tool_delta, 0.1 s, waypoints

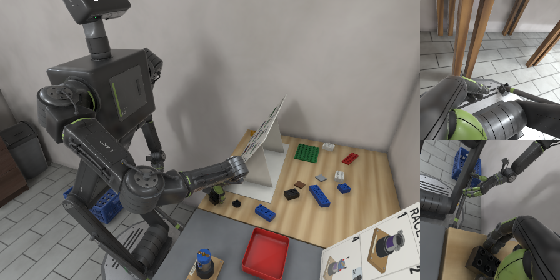R -5 667 678, 8 99 6, -63 0 78, 39, tips 15 20 124, 24 73 126, 6 73 125, -10 40 66, -22 39 59. L -344 908 927, -56 63 -55, -80 -21 57, 96, tips 15 12 123, 21 -106 124, 4 -106 125, -12 -107 122, -28 -104 102. Base. Camera 1464, -2 53 85, 100 4 0

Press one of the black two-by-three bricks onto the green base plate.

R500501500500500499489t500506500i500493500m500493500l500500500 L500500499t500500500i500500500m500500500r500500500l500500500 B499499500
